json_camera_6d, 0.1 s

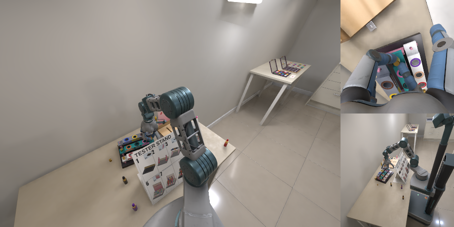R -131 163 851, 0 78 63, -64 48 -60, 10, tips 0 -15 156, 97 0 156, 0 14 156, -97 0 156. Base. Camera 759, 0 -78 -63
{"arm": {"position": [-0.131, 0.163, 0.851], "rotation": [0.768, 0.402, -0.499, -0.640, 0.482, -0.598], "gripper": 0.010, "thumb": [0.000, -0.015, 0.156], "index": [0.097, 0.000, 0.156], "middle": [0.000, 0.014, 0.156], "ring": [-0.097, 0.000, 0.156]}, "base": [0.000, 0.000, 0.000]}

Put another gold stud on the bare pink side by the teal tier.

{"arm": {"position": [-0.131, 0.165, 0.853], "rotation": [0.768, 0.402, -0.499, -0.641, 0.482, -0.598], "gripper": 0.000, "thumb": [0.000, -0.005, 0.151], "index": [0.097, 0.000, 0.156], "middle": [0.000, -0.002, 0.147], "ring": [-0.098, 0.000, 0.156]}, "base": [0.000, 0.000, 0.000]}
